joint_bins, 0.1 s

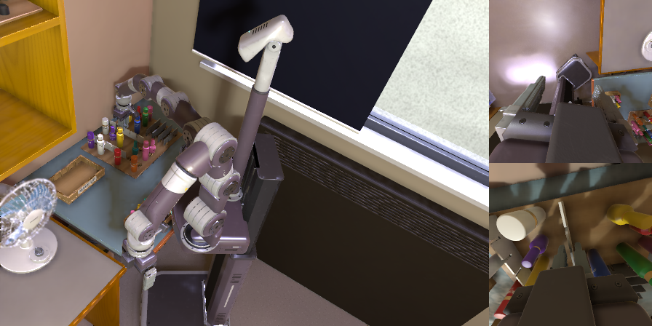R joints 55 83 2 48 -1 47 -21, 369 -635 57, -1 -1 -100, -56 -83 1, 18. L joints 37 -9 14 132 0 42 -2, 252 331 355, 1 1 -100, 59 -81 0, 94. Torso joints 839. Base. Camera 247 931 1426, -24 -69 -69, -97 12 21

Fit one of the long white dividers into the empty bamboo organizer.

128 131 127 125 128 128 128 49 128 128 128 128 128 128 128 255 128 128 128 128
